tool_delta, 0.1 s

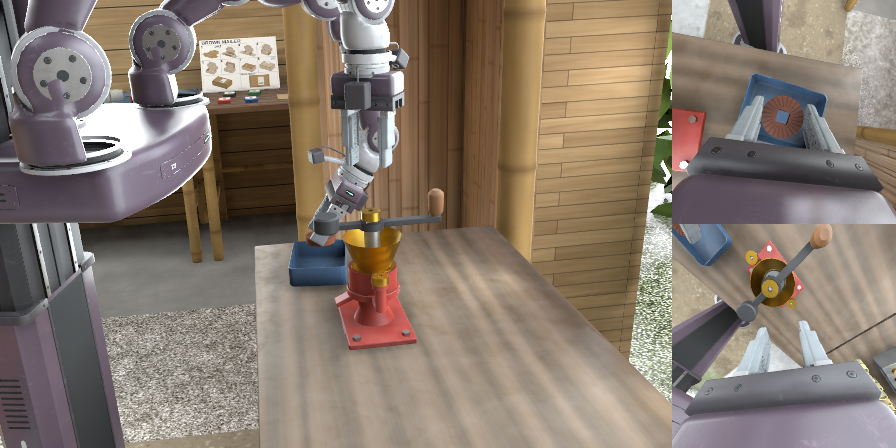R 37 250 957, -1 100 0, 91 1 -42, 42. L -57 464 1220, -56 82 -6, -11 0 99, 56. Base. Camera 552, -2 35 94, 100 5 0

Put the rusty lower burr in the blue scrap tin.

R500500500 L503503508493500510491 B500500500
